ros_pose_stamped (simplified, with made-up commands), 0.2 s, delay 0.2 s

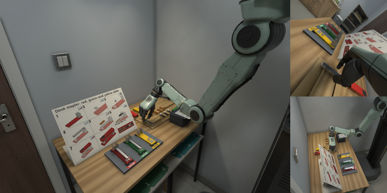R 595 18 827, 18 2 -98, 5 100 3, 13, tips 19 34 148, 20 79 150, 8 52 89, -13 49 79. Base. Camera -30 630 1383, 66 -63 -41, -70 -71 -2
pose: {position: {x: 0.5952, y: 0.0180, z: 0.8266}, orientation: {x: 0.025, y: 0.996, z: 0.012, w: 0.088}}
gripper: {position: 0.0125}
thumb: {thumb_x: 0.0191, thumb_y: 0.0338, thumb_z: 0.1485}
index: {index_x: 0.0204, index_y: 0.0786, index_z: 0.1503}
middle: {middle_x: 0.0083, middle_y: 0.0523, middle_z: 0.0893}
ring: {ring_x: -0.0133, ring_y: 0.0487, ring_z: 0.0793}
base: {forward: 0.0000, left: 0.0000, turn_left: 0.000}

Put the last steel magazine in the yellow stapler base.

pose: {position: {x: 0.5956, y: 0.0179, z: 0.8094}, orientation: {x: 0.024, y: 0.996, z: 0.012, w: 0.088}}
gripper: {position: 0.0127}
thumb: {thumb_x: 0.0191, thumb_y: 0.0342, thumb_z: 0.1485}
index: {index_x: 0.0204, index_y: 0.0776, index_z: 0.1503}
middle: {middle_x: 0.0083, middle_y: 0.0524, middle_z: 0.0895}
ring: {ring_x: -0.0132, ring_y: 0.0487, ring_z: 0.0791}
base: {forward: -0.0001, left: 0.0000, turn_left: 0.000}
